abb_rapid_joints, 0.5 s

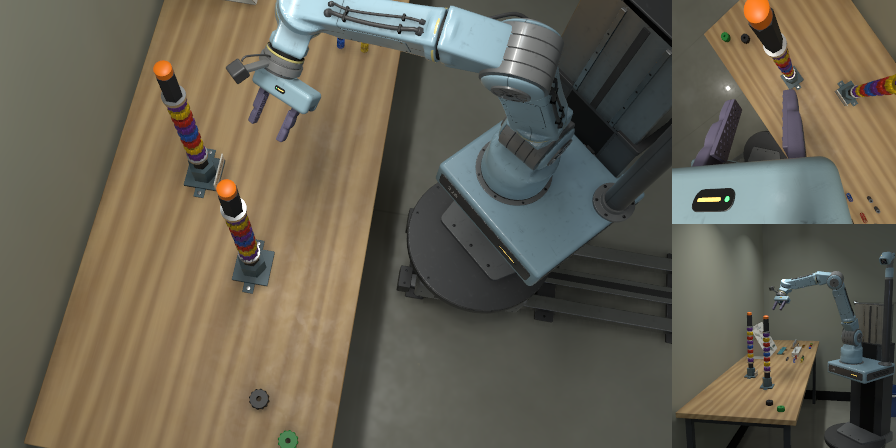R joints -8 20 -64 94 -91 -86 -64, 523 -245 1197, 67 21 -71, 30 -95 -1, 46. Torso joints 478. Base. Camera 760 268 2211, -21 -27 -94, -80 60 1
MoveAbsJ [-7.6,19.9,-64.0,93.8,-90.9,-85.6,-64.0], vmax, fine, tool0;
g_MoveTo 45.6;
Set_torso [477.9];
Set_base [0.0,0.0,0.0];

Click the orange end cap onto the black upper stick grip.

MoveAbsJ [-7.6,19.7,-64.1,93.8,-91.2,-85.8,-63.8], vmax, fine, tool0;
Set_base [-0.2,0.1,0.0];
